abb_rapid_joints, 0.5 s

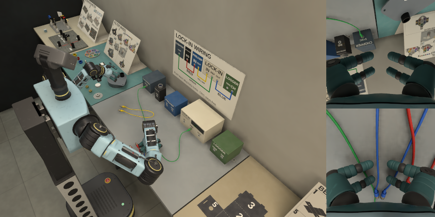R joints 45 56 -75 118 58 -81 -99, 367 -199 -2, 0 0 -100, -94 34 0, 23, tips 19 -20 109, 19 19 109, -19 19 109, -19 -19 109. L joints -11 24 13 141 16 -77 -90, 478 335 198, 81 11 -57, 4 97 24, 24, tips 19 20 109, 19 -20 109, -19 -19 109, -19 20 109. Torso joints 772. Base. Camera -64 -888 1194, 42 55 -72, 80 -60 0
T_ROB_R: MoveAbsJ [45.0,55.9,-75.0,117.5,57.7,-81.3,-99.0], vmax, fine, tool0;
T_ROB_R: g_MoveTo 23.2;
T_ROB_R: Set_thumb [18.6,-20.2,109.2];
T_ROB_R: Set_index [18.6,19.2,109.4];
T_ROB_R: Set_middle [-18.6,19.2,109.0];
T_ROB_R: Set_ring [-18.6,-19.5,109.0];
T_ROB_L: MoveAbsJ [-11.3,24.0,13.2,140.6,16.0,-76.5,-90.1], vmax, fine, tool0;
T_ROB_L: g_MoveTo 23.9;
T_ROB_L: Set_thumb [18.6,20.1,109.4];
T_ROB_L: Set_index [18.6,-20.1,108.9];
T_ROB_L: Set_middle [-18.6,-19.4,108.9];
T_ROB_L: Set_ring [-18.6,19.8,109.1];
Set_torso [772.2];
Set_base [0.0,0.0,0.0];

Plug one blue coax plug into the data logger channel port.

T_ROB_R: MoveAbsJ [44.3,55.9,-75.4,117.3,56.5,-80.1,-98.8], vmax, fine, tool0;
T_ROB_R: g_MoveTo 21.1;
T_ROB_R: Set_thumb [18.6,-16.8,109.0];
T_ROB_R: Set_index [18.6,17.6,108.9];
T_ROB_R: Set_middle [-18.6,17.2,108.9];
T_ROB_R: Set_ring [-18.6,-16.9,109.0];
T_ROB_L: g_MoveTo 24.3;
T_ROB_L: Set_thumb [18.6,20.5,108.9];
T_ROB_L: Set_index [18.6,-21.0,108.9];
T_ROB_L: Set_middle [-18.6,-20.1,108.9];
T_ROB_L: Set_ring [-18.6,20.1,109.2];
Set_base [0.1,0.0,0.0];
